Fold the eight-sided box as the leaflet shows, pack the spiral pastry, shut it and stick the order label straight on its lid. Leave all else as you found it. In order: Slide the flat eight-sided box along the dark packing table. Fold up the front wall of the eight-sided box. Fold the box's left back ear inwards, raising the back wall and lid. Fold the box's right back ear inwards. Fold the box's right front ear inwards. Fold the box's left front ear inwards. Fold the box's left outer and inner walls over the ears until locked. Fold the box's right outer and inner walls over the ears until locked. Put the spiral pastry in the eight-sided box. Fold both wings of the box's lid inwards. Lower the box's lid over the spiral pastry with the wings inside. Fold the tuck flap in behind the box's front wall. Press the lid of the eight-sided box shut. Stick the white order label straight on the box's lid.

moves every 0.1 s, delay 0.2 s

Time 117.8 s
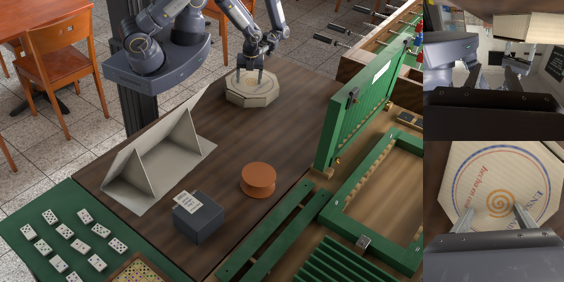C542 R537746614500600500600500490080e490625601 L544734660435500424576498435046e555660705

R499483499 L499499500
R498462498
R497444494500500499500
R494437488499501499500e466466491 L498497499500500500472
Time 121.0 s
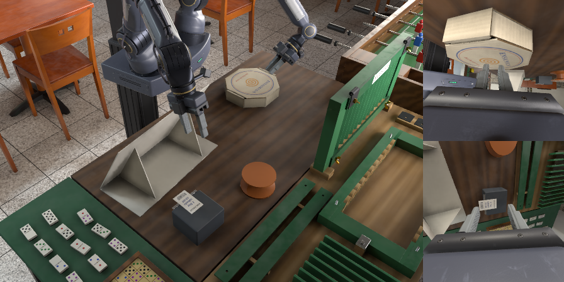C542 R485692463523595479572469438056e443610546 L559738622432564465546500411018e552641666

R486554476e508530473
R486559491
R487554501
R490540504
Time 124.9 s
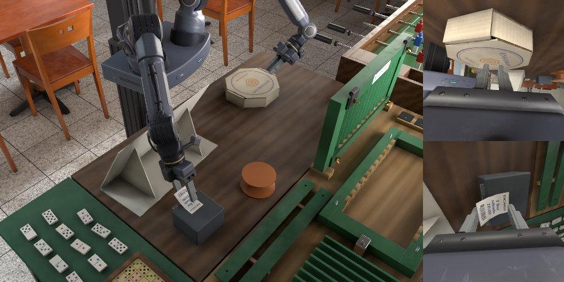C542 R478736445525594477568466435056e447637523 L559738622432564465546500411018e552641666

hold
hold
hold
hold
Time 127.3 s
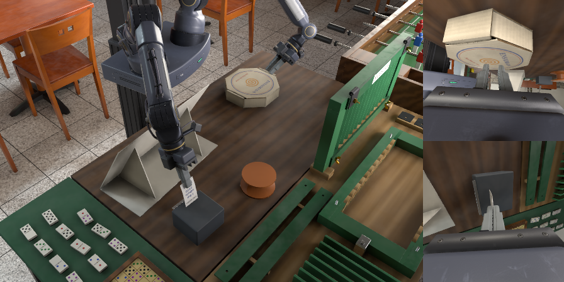C542 R479721444525594477568466435000e447632526 L559738622432564465546500411018e552641666

hold
hold
hold
R504484512499500499500
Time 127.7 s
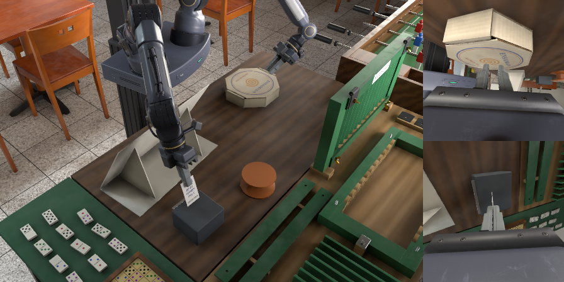C542 R480720444525594477568466435000e447631526 L559738622432564465546500411018e552641666

R508468524
R512455535499500499500
R514452541499500499500e496462537
R516451545498500498500e492462541
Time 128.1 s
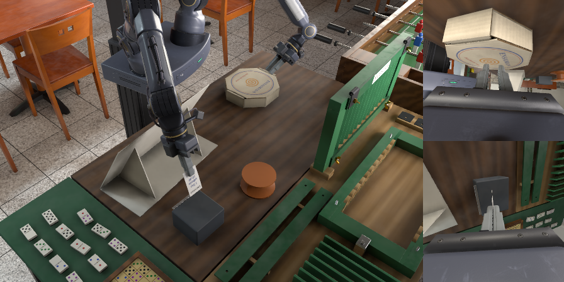C542 R482712450526594476568465435000e446625531 L559738622432564465546500411018e552641666

R516453547498499498500e487466541
R518457551499499498500
R519465555499499498500
R521478558498500498500
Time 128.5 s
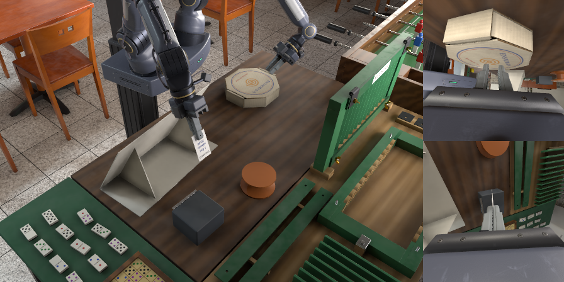C542 R489692468528592473567461437000e442609548 L559738622432564465546500411018e552641666

R522488561498500498500
R523495562499499498500
R523498565499499498500
R523499564498500498500
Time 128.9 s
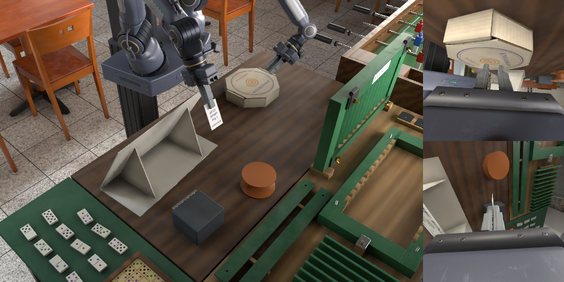C542 R498684493531590471566457438000e432600562 L559738623432564465546500411018e552642666

R523499565498500497500
R523499563498499497500e495496514
R522499562498499497500e501496515
R523499564
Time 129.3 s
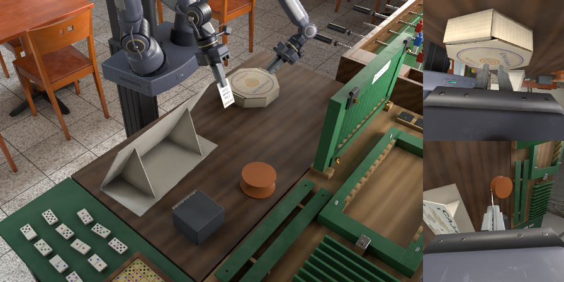C542 R508683519535588468565453440000e425597569 L559738623432564465546500411018e552642666

R523499565498500498500
R523499565498500497500
R522499563498500497500
R523499564498499497500
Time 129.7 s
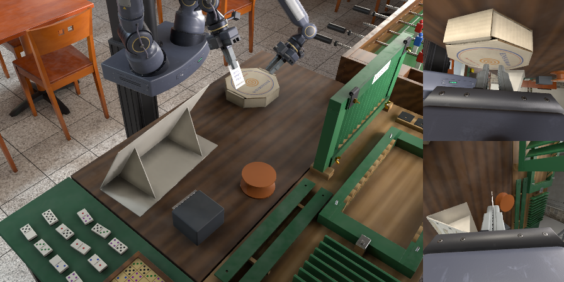C542 R518683546538586465564449443000e426595576 L559738623432564465546500411018e552642666

R522500562498499497500
R522507562e526501542
R521516560499500498500e530505548
R519528555498499497500
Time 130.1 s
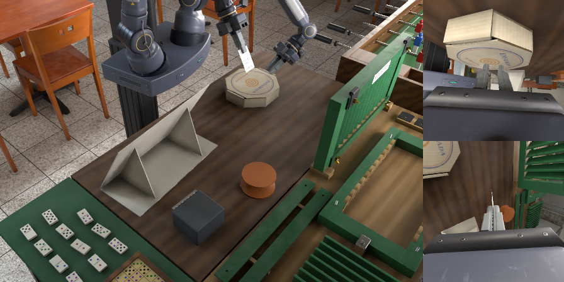C542 R527683572542583463562444445000e434594588 L559738623432564465546500411018e552642666

R517538549
R516546545499499498500
R514549541499500498500
R513553538499500498500 L499499500
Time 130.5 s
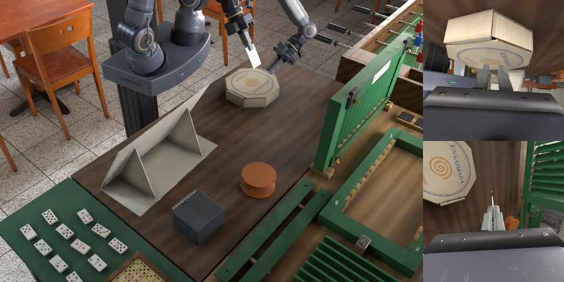C542 R536697594544581461561442447000e447598609 L559738623432564465546500411018e552642666

R512551534499499498500
R509546529
R506535523
R503520512500500499500
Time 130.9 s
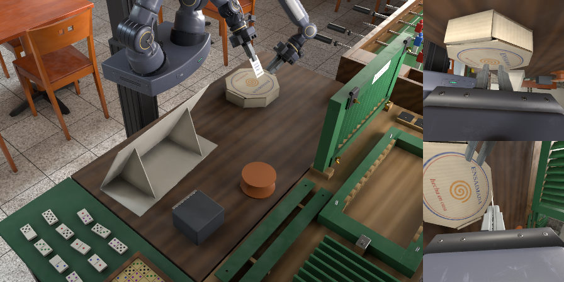C542 R541716608546579460560439448000e461612631 L559738623432564465546500411018e552642666

hold
hold
hold
hold
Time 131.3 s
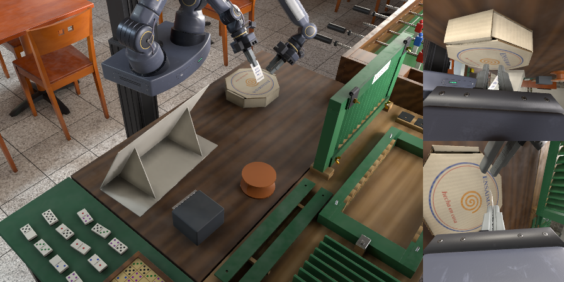C542 R543726615547579459559438448000e465620640 L559738623432564465546500411018e552642666

R499499500
hold
R498499499
hold
hold
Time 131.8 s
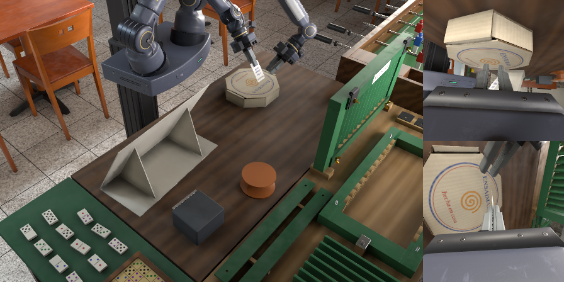C542 R543726615547579460559438448000e465620639 L559738623432564465546500411018e552642666

hold
R499507499
R498515498501499499500
R497517499
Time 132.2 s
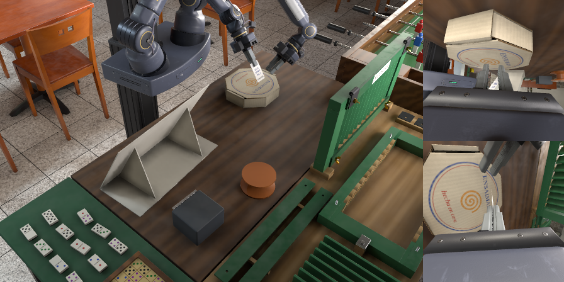C542 R543726614547579460559438448000e465620639 L559738623432564465546500411018e552642666

R496515502
R493514505
R491512506
R490512507
